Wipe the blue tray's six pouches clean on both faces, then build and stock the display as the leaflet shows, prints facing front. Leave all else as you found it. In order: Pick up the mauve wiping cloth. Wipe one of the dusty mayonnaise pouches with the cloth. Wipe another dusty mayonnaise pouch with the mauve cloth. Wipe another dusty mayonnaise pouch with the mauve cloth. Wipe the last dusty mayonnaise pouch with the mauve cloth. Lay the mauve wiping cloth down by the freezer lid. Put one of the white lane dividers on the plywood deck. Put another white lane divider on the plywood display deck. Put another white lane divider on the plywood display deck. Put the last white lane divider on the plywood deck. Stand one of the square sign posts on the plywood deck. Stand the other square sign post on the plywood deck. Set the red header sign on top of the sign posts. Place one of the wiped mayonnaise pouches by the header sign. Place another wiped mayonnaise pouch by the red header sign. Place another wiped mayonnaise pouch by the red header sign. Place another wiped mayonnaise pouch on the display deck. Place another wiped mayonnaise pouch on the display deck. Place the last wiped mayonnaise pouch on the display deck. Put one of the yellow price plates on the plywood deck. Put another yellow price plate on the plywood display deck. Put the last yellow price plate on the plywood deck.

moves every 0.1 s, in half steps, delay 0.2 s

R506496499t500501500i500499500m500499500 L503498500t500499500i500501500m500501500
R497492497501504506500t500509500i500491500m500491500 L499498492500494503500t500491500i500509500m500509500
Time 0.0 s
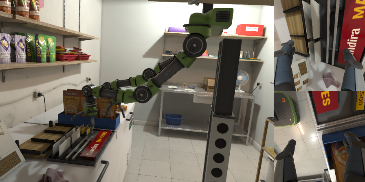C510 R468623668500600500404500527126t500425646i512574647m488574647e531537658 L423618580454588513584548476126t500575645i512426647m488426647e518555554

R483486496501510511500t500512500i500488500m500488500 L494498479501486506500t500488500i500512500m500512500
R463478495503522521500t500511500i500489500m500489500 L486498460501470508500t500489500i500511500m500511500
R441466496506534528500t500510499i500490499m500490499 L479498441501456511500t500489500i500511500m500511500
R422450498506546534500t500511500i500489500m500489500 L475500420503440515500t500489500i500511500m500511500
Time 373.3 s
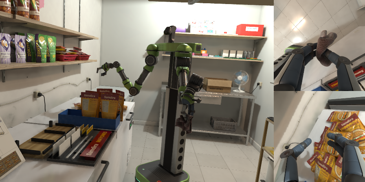C510 R403561860439563548579542545042t500470646i512529647m488529647e504599827 L585591563506600493421500438000t500511645i512495646m488494647e600578653

hold
R502502504
L500498503499500502500
hold
hold
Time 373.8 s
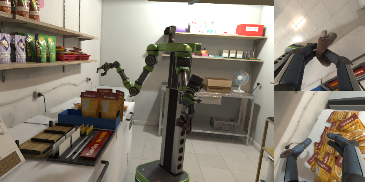C510 R403561860439563548579542545042t500470646i512529647m488529647e504599827 L585591563506600493422500438000t500511645i512495646m488494647e600578653

hold
hold
B501501499
B503505496
L502500501 B506511491
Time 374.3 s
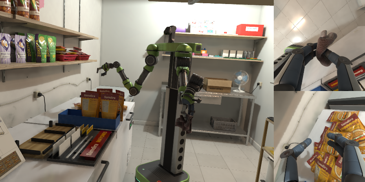C510 R403561860439563548579542545042t500470646i512529647m488529647e504599826 L585591563505600493421500438000t500511645i512495646m488494647e600578653

B510518484
R502496494 B514526478
B518532473
B522538468
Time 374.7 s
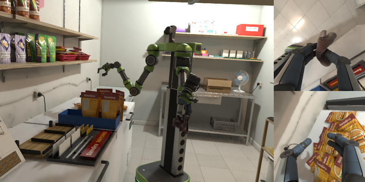C510 R408561861442563551581542540042t500470646i512529647m488529647e507599822 L574591554505600492418499442000t500511645i512495646m488494647e595578644

B525543463
B528548458
B530551455
B533554452
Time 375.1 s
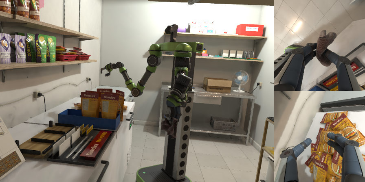C510 R418561859447563557585542532042t500470646i512529647m488529647e513599810 L552591537504600492413500451000t500511645i512495646m488494647e581578624

B534557450
B536560447
B537561446
B537561446
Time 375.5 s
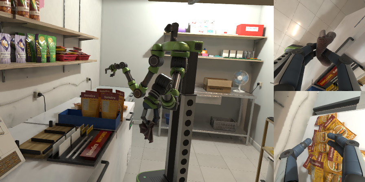C510 R432561855456563564589542519042t500470646i512529647m488529647e519599792 L516591517503600492407500464000t500512645i512494646m488495647e558578598

B536560447
B535559448
B534557450
B533555452
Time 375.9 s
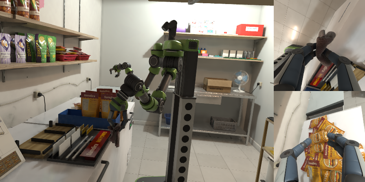C510 R447561848467563570590542505042t500470646i512529647m488529647e522599773 L475591501501600491402500480000t500512645i512494646m488495647e529578575

B531551455
B528547459
B524542463
B521537468
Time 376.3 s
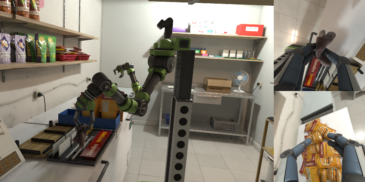C510 R458561840478563575590542491042t500470646i512529647m488529647e522599757 L434592493500600491400500495000t500511645i512494647m488495647e502578559

B517531473
B514524479
B510517485
B506511491
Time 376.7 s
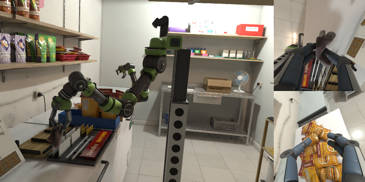C510 R464561836483563576589542485042t500470646i512529647m488529647e521599746 L416591491500600491400500502000t500511645i512494647m488495647e485578552

hold
hold
hold
hold
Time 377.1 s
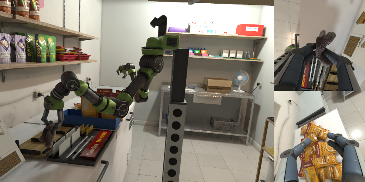C510 R465561835484563576589542483042t500470646i512529647m488529647e521599744 L411591491499600491400500503000t500511645i512494647m488495647e482578550

R500506500 L500506500
R498516499e498516499 L498518499e497516500
R501532498e499534502 L500534500e497534500
R503548500e500550500 L502548501e497550500
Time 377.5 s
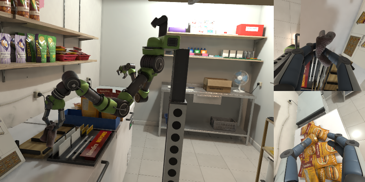C510 R465562836484563576589542483042t500470646i512529647m488529647e521600744 L411592491499600491400500503000t500511645i512494647m488495647e482578550

R503562503e502558494 L503558503e500556503
R503564503e504558493 L503560503e500556503
R503562503e502556494 L504558501e500556503
R503554500e500554500 L503554500e500554500
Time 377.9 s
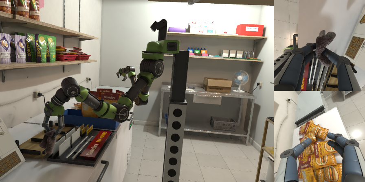C510 R465573836484563576589542483042t500470646i512529647m488529647e521609743 L411603492499600491400500503000t500511645i512494647m488495647e482587550

R503552500e499554502 L503552500e498554499
R503554500e499554502 L502554501e497554500
R502552501e499554502 L502550501e497554500
R503554503e499554502 L502552501e499554502
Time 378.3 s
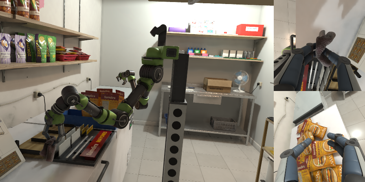C510 R465581835484563576589542483042t500470646i512529647m488529647e521618743 L411611491499600491400500503000t500511645i512494647m488495647e482597550

R503552503e499554502 L503552500e498554499
R502552501e499554502 L504552501e498554499
R502546501e496552505 L504544501e497550497
R503534500e494542508 L502532501e495542496
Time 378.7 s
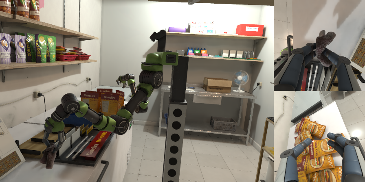C510 R465590836484563576589542483042t500470646i512529647m488529647e521627743 L411620491499600491400500503000t500511645i512494647m488495647e482606550

hold
L502504501
hold
hold
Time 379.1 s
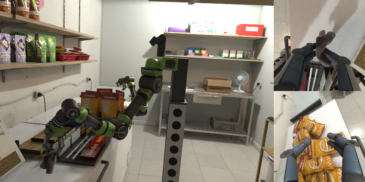C510 R465594835484563576589542483042t500470646i512529647m488529647e521632745 L411624491499600491400500503000t500511645i512494647m488495647e481611550

hold
hold
L500526503
L500554503
R502500501 L501584506
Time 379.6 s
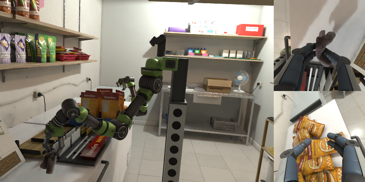C510 R465594835484563576589542483042t500470646i512529647m488529647e521632744 L411625491499600491400500503000t500511645i512494647m488495647e482611550

L501596506
L501594506
L501584506
L502568504500500500500
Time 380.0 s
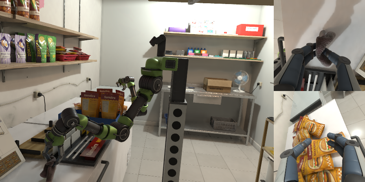C510 R465594836484563576589542483042t500470646i512529647m488529647e521632744 L411640492500600491400500503000t500512645i512494647m488495647e485616554

L502554501t500479489
L502536501t500488493i500508495m500507495
Lt500507499i500488499m500488499
Lt500521500i500480500m500481499
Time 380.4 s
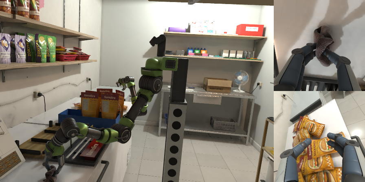C510 R465594836484563576589542483042t500470646i512529647m488529647e521632744 L411650493500600492400500503000t500512645i512494647m488495647e486619556

Lt500524501i500479500m500473500
Lt500519501i500479500m500478500
L503498500t500508500i500488500m500487500
Lt500501500m500496500
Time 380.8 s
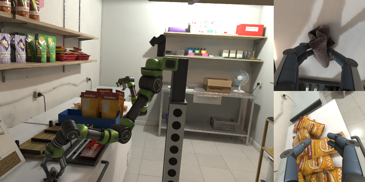C510 R465594836484563576589542483042t500470646i512529647m488529647e521632744 L411651493500600491400500503048t500534645i512470646m488469646e487619556

hold
hold
hold
L502498501
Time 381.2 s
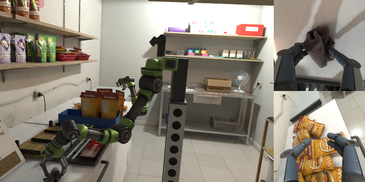C510 R465594836484563576589542483042t500470646i512529647m488529647e521632744 L411651493500600491400500503050t500534645i512467646m488467646e487619556

L500498503
hold
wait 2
L502474501t500504500i500496500m500496500
L502450501
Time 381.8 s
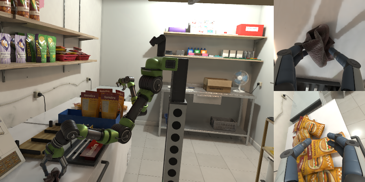C510 R465594836484563576589542483042t500470646i512529647m488529647e521632744 L411651493500600491400500503050t500534645i512467646m488467646e487619556

L501424498
L502410501
L501392508497500500500
L500384526494502501500t500496500i500504500m500504500
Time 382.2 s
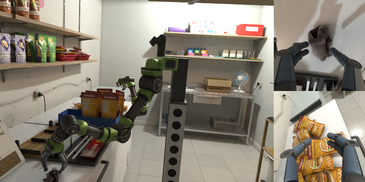C510 R465594836484563576589542483042t500470646i512529647m488529647e521632744 L411641493499600491400500503057t500538645i512463646m488464646e485617555

L495404563487502500500t500488500i500512500m500512500
L488436599480504502500
L487468626473504501500t500488500i500512500m500512500
L485488638470504501500t500488500i500511500m500512500
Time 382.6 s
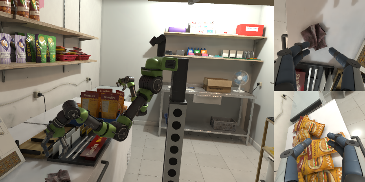C510 R465594835484563576589542483042t500470646i512529647m488529647e521632744 L409625501499599485400499505041t500529645i512471646m488472646e482616557

L487496642470504501500t500492500m500507500
L485498643470504501500t500495498i500504499m500504499
L485500641470506501500t500498500i500502500m500503500
L485500641470506501500t500496499i500503499m500503499
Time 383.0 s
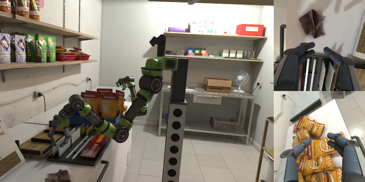C510 R465594836485563576589542483042t500470646i512529647m488529647e521632744 L407623524497595468400499507020t500519645i512481646m488481646e483625574

L485502641470506501500t500489496i500509497m500509497
L485504638469504503500t500499501i500502501m500502501
L488516625472504503500t500498500i500501500m500502500
L489532605477504502500t500494498i500505499m500506499
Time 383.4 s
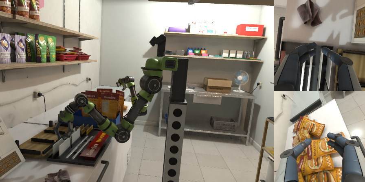C510 R465594836485563576589542483042t500470646i512529647m488529647e521632744 L404623547495588452401500510008t500512643i512487645m488487645e487631589

L494544567486502501500t500500501i500501500m500501500
L499550533t500504502i500499501m500498501
L501536508
hold
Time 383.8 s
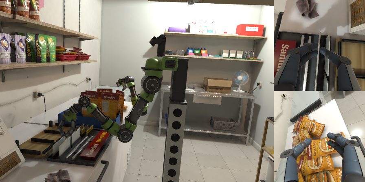C510 R465594836484563576589542483042t500470646i512529647m488529647e521632744 L402629560493582443401500512007t500512644i512487645m488488645e493634597

L501506498
hold
hold
hold
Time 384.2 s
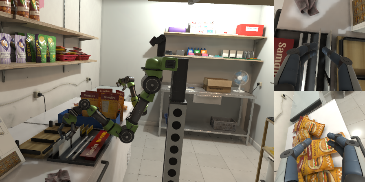C510 R465594836484563576589542483042t500470646i512529647m488529647e521632744 L402632561493582443401500512013t500516646i512486646m488486646e494635597

hold
hold
L503500497
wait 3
L501516498
L501532498
L501544498500502500500
L501540498
